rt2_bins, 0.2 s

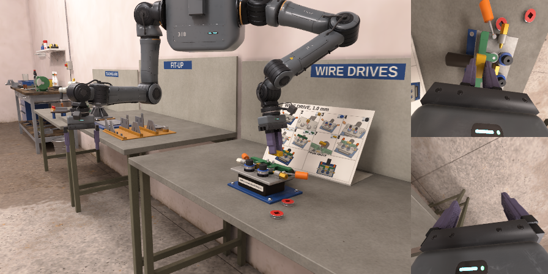R 407 -367 137, 4 1 -100, 65 -76 2, 94. L 287 347 145, 18 17 -97, 77 -64 3, 20. Base. Camera 1463 452 442, -93 -29 -21, -29 96 -1

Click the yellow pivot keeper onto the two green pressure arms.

0 128 128 128 128 128 128 0 126 119 123 126 132 133 255 128 128 128
